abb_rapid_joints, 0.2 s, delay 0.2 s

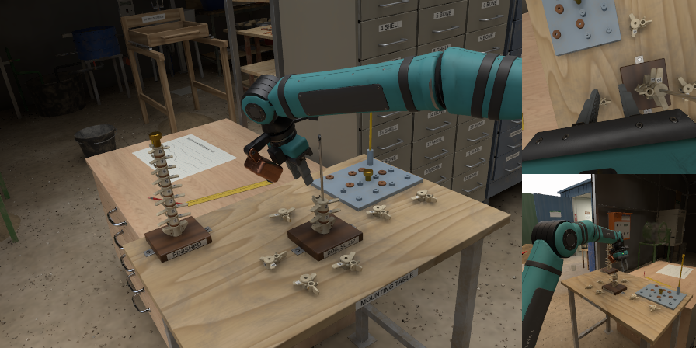R joints -3 30 70 -20 88 -67, 924 -24 127, -11 -34 -93, -96 30 0, 34. Camera 338 741 605, 62 -66 -43, -76 -65 -10
MoveAbsJ [-3.4,30.1,69.8,-19.6,87.8,-67.3], vmax, fine, tool0;
g_MoveTo 34.5;

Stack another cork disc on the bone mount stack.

MoveAbsJ [3.9,31.3,72.6,-25.1,83.8,-70.0], vmax, fine, tool0;
